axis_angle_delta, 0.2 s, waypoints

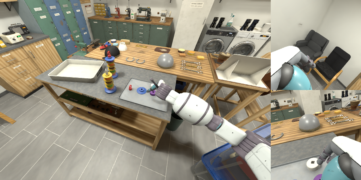R 766 -168 110, 49 42 -76, 66 -75 1, 58, tips 22 4 153, 22 111 154, 9 54 93. L 498 492 620, 70 49 -52, 57 -82 0, 119, tips 21 13 152, 30 -130 154, 6 -130 154. Base. Head -2 45. Camera 159 -3 688, 71 -3 -70, -4 -100 0

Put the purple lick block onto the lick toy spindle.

right position: -0.7 -4.2 -1.6; rotation: 0.65 -0.49 -0.58 0.1; gripper: 5.8; thumb: 0.0 0.0 0.0; index: 0.0 0.0 0.0; middle: 0.0 0.0 0.0
left position: 0.0 0.0 0.0; rotation: 0.35 0.43 0.83 0.2
